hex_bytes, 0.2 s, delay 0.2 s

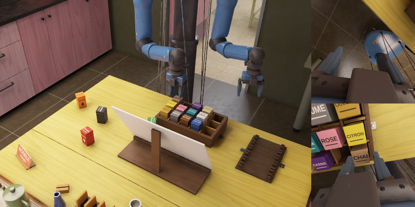R 105 955 1367, 0 100 0, -84 0 55, 47. L 483 947 1360, 0 100 0, -100 0 7, 94. Base. Camera 1074, 0 60 80, 100 0 0

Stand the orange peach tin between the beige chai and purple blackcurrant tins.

9209EF7FB8087F887356E800800800800800800000800800800
